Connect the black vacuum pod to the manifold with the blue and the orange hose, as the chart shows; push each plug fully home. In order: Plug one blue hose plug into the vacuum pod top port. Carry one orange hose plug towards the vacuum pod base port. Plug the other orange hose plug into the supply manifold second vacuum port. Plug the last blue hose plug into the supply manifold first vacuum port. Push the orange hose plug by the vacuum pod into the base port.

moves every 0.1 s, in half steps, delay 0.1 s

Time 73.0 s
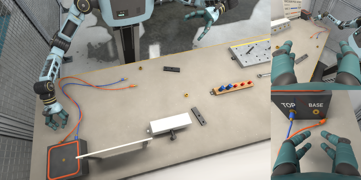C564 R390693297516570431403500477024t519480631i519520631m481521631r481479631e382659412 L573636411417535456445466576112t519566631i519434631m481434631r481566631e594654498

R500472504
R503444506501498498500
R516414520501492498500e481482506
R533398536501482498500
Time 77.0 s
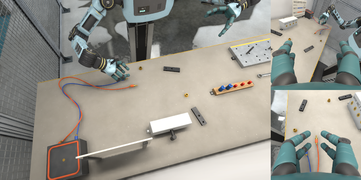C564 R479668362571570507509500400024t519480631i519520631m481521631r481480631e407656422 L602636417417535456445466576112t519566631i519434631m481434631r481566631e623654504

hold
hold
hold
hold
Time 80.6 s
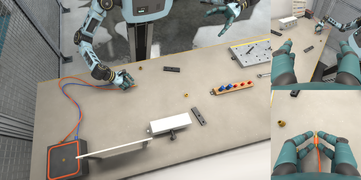C564 R486697362571570507509500400009t519486630i519512629m481512629r481488629e412665426 L602636417417535456445466576112t519566631i519434631m481434631r481566631e623654504

R501526503
R499518502500500500500t500494503i500509504m500508504
hold
Ri500502501
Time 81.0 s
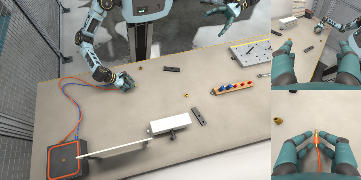C564 R486701362571570507510500401016t519484631i519516630m481516631r481485630e413666427 L602636417417535456445466576112t519566631i519434631m481434631r481566631e623654504

hold
Rr500498501
hold
Rm500502501
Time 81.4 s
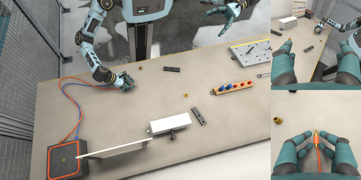C564 R486701362571570507510500401018t519483631i519517631m481516631r481484631e413666427 L602637417417535456445466576112t519566631i519434631m481434631r481566631e623654504

hold
Rr500497501
Rm500503501
Rt500505500i500495500m500496501r500504501
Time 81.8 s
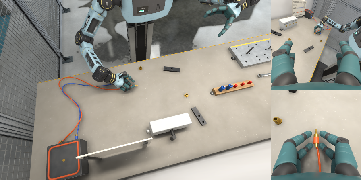C564 R486701362571570507510500401018t519483631i519517631m481516631r481484631e413666427 L602637417417535456445466576112t519566631i519434631m481434631r481566631e623654504

R499500502m500496500
Rt500506500i500495500m500495500r500505500e505506503
Rt500506500i500495500m500494500r500506500
Rt500506500i500495500m500494500r500507499
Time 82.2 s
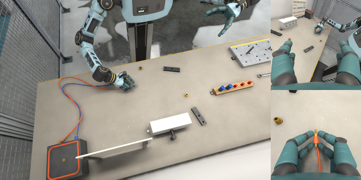C564 R486701362571570507510500401008t519488631i519512631m481512631r481487632e413666427 L602636417417535456445466576112t519566631i519434631m481434631r481566631e623654504

Rt500506500i500495500m500499500r500501500
Rt500506500i500495500r500501499
Rt500506500i500495500
Rt500506499i500494499
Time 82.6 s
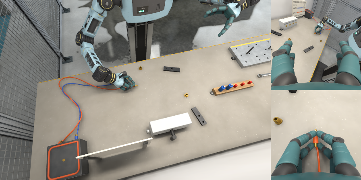C564 R486700362571570507510500401000t519495632i519508632m481511632r481488632e414666427 L602636417417535456445466576112t519566631i519434631m481434631r481566631e623654504

Rt500505499i500493499
Rt500504498i500495498m500497499r500503499
Rt500511495i500485493m500487495r500513495
Rt500519489i500473484m500475487r500525487
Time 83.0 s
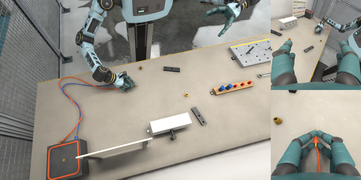C564 R486701362571570507510500401000t519496632i519508633m481511631r481488631e414666427 L602636417417535456445466576112t519566631i519434631m481434631r481566631e623654504

Rt500526483i500463473m500465476r500535477
hold
hold
Rt500524484
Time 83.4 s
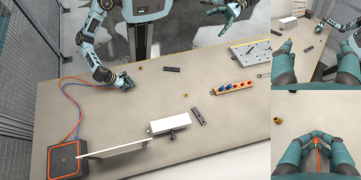C564 R486701362571570507510500401000t519498631i519507632m481509631r481490631e414666427 L602636417417535456445466576112t519566631i519434631m481434631r481566631e623654504

hold
hold
hold
hold
